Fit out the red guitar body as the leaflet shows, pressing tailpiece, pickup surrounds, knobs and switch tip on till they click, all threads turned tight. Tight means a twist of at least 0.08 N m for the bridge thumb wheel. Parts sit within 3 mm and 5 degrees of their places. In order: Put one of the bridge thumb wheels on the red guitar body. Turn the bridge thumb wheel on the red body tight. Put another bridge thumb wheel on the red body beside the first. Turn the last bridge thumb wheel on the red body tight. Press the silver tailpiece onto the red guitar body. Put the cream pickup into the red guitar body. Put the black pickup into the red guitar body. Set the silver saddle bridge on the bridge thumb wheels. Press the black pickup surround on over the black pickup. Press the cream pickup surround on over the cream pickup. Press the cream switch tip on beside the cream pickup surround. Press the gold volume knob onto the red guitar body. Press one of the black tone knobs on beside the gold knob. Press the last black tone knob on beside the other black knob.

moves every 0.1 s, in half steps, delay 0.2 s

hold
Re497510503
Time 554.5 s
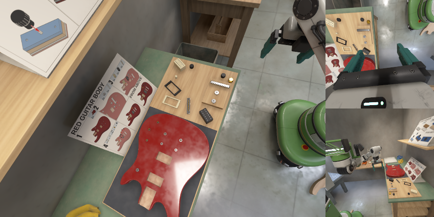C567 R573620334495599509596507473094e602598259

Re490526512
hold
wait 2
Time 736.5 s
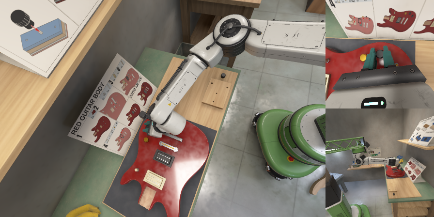C567 R446685298435575513519500598023e535602344

R500508500
R500506500
R500506500
R500506500
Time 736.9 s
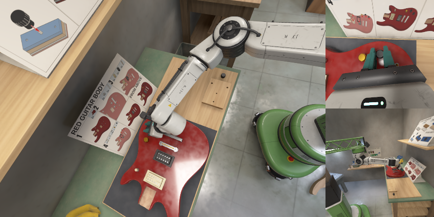C567 R446687298435575513519500598023e535604344

hold
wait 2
R502504501
R502510501
R500514500
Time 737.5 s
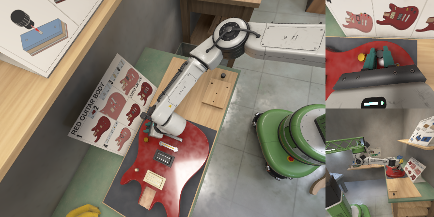C567 R446688298435575513519500598023e535604344

R500518500
hold
hold
R500508500
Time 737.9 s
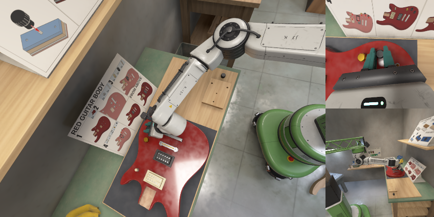C567 R446688298434574513519500598023e535605343

R500500500
hold
R500498500
hold
hold
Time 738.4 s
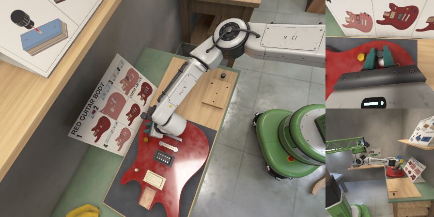C567 R446689298434574513519500598023e535605344

R500498500500500500510
hold
hold
hold
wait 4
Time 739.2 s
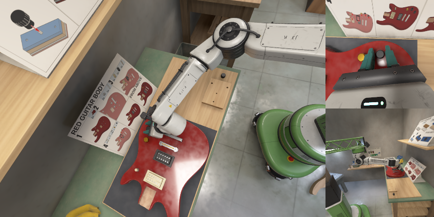C567 R446688298434574513519500598033e535605344

R502474501
R503448503
R520426516500504500500e508446530
R543426532501506498500
R571450555499508498500
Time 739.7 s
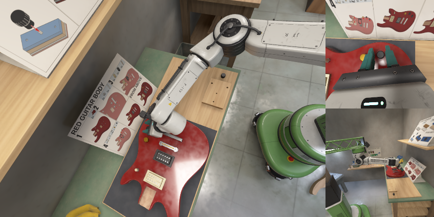C567 R447683298434574513519500598033e535601345

R593484572499512498500
R604504579499514498500
R606506580501514498500e566488572
R605506582501514498500e570482571
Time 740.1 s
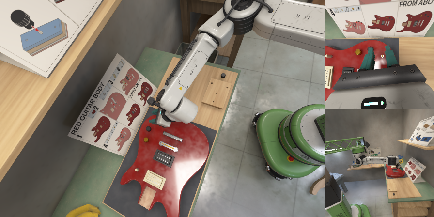C567 R460673309436575516525500597033e543592359

R605506582499514498500e576484567
R607506580499514498500e585490565
R607504580501514498500e588488562
R607504580501514498500e592486555
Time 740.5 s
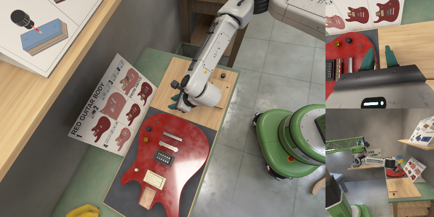C567 R482674325439576522535501594033e558589374

R606508580499514498500e596486550
R606504580499514498500e604480544
R604502579501514498500e606480536
R606506580501514498500e612478531
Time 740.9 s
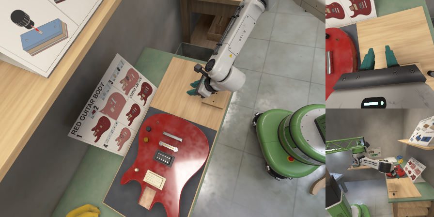C567 R505675342442577528544501590033e578587386

R606506580499514498500e615474522
R604504579499514498500e617470514
R600514576499514498500
R580536560501510498500e616532502
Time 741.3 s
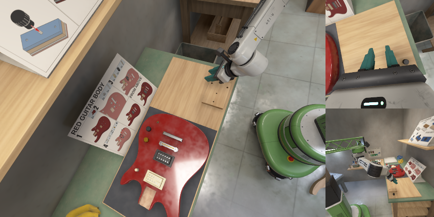C567 R528676359446577533553501585033e602581392

R556562542501506498500
R527562521500504500500e578596490
R510546507e562588487
R502526501e528554490
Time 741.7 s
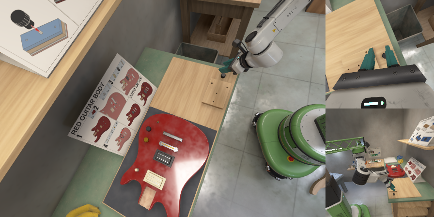C567 R545683372450578536559500581033e625586393

R500510500e507518496
R500502500
hold
hold
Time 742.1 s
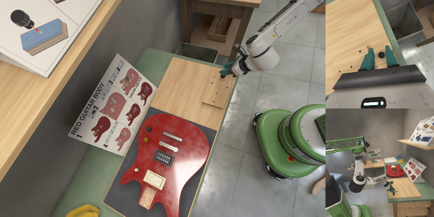C567 R546690373450578537559500580033e633598391

hold
hold
R500514500
R500530500
R500540500e507546490
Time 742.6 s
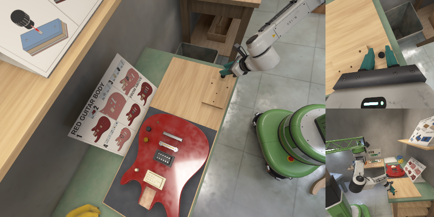C567 R546690373450578537560500580033e633599391

R500538500e519554485
R500534500e516542488
R500524500500500500467e506524493
R500514500e501514496
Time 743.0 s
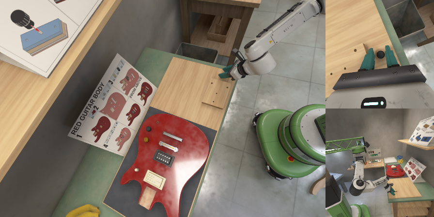C567 R546698373450578537560500580033e635607389

hold
hold
hold
hold
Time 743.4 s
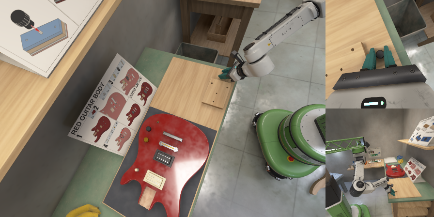C567 R546701373450578537560500580024e636611388

hold
hold
R500476500
R500450500
R499422498e498440512
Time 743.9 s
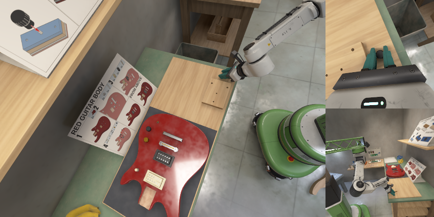C567 R546701373450578537560500580023e636611388

R490406493500498500500e490428514
R462412474500496500500e459444517
R435432451500492500500e425476515
R413462434500488500500e398504513
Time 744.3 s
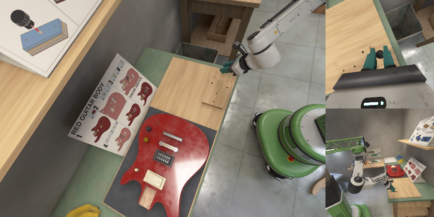C567 R544684371450578537559500581023e636599390

R404484429500488500500e382524504
R400496428500488500500e380534495
R401498426500488500500e381530487
R403496425500488500500e381522479
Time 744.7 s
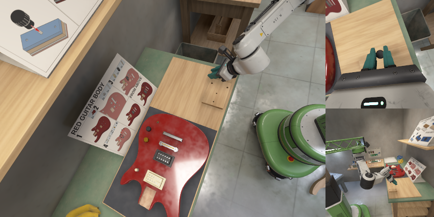C567 R526677358447579532552500585023e616598393

R402496424500488500500
R401496426499486502500
R403496427499486502500
R403496427499488502500
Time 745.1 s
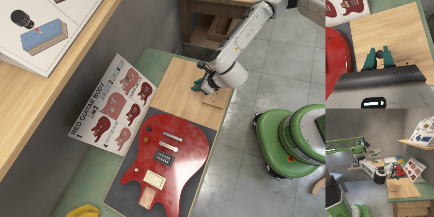C567 R505676342445579527545500590023e590604388

R402496424500488500500e401504447
R403496425500486500500e407500443
R403496427499486502500e414502439
R403496427499488502500
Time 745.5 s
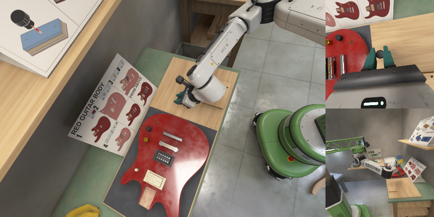C567 R483676326443579522536500593023e569607378

R407500428499488502500
R422516439500490500500
R440534457500492500500
R467542478499494502500
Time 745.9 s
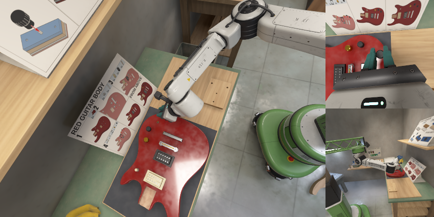C567 R463676311441579517528500596023e551608365

R490538493
R499522502
hold
R501502502
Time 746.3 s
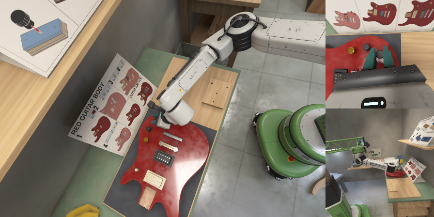C567 R457684307440578515524500597023e546612357

hold
R500500500
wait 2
R500502500
R500506500
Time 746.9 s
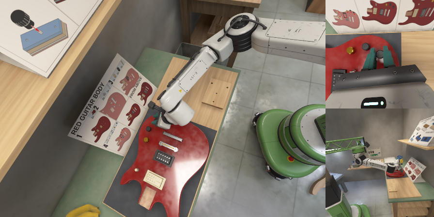C567 R457684307440578515524500597023e546613357

R502508501
R502508501
R500508500
R500510500
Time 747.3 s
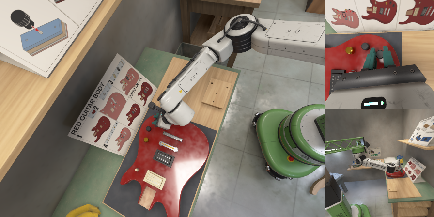C567 R457686307440578515524500597023e546614357

R500508500
R500510500
R500506500
hold
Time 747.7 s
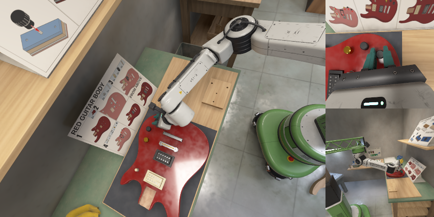C567 R457688307440578515524500597023e546615356

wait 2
R500504500
R500510500
R500514500
R500518500
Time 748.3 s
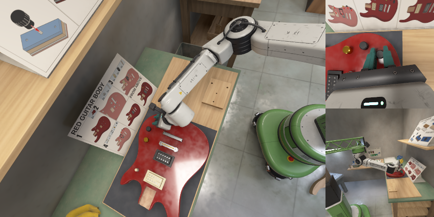C567 R457689307440578515524500597023e546616356

hold
R500516500
R500508500
R500500500
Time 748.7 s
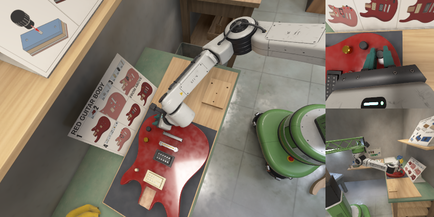C567 R457689307439578515524500597023e546616356

R500498500
hold
hold
hold
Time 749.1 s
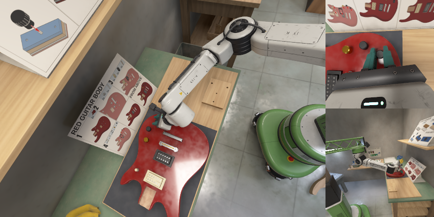C567 R457689307440578515524500597023e546616356

R500498500500500500511
hold
hold
hold
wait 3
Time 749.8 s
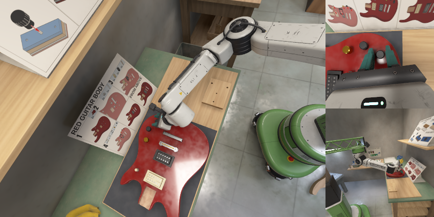C567 R457689307440578515524500597034e546616356

hold
R500478500
R500452500e495468509
R501424496
R504410487500498500540
R514408460500490500540
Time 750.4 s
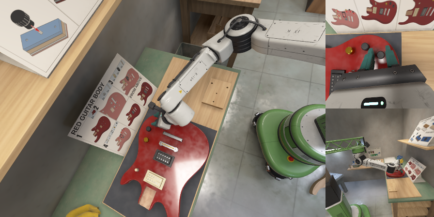C567 R457684307440578515525500597034e546613357

R523418432500484500540
R530432409499480502540
R529442402501478502540
R530452409501480502539
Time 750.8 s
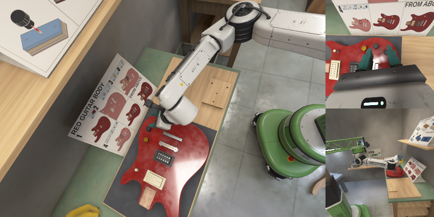C567 R460666299439578511518500598046e544603358

R526460420499482502500e477474472
R520470441499486502500
R512480462500490500500
R506490479
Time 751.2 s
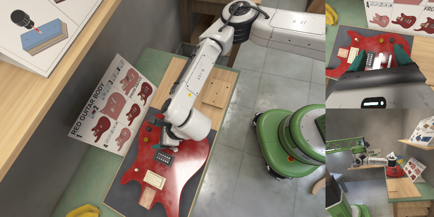C567 R466655280436577502504500600082e539597353

hold
hold
hold
hold
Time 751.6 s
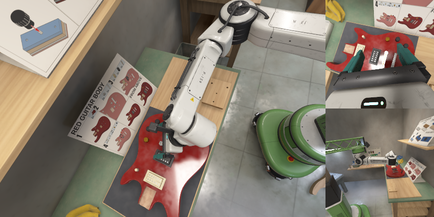C567 R467652274436577499499500600094e537595350

hold
hold
hold
hold
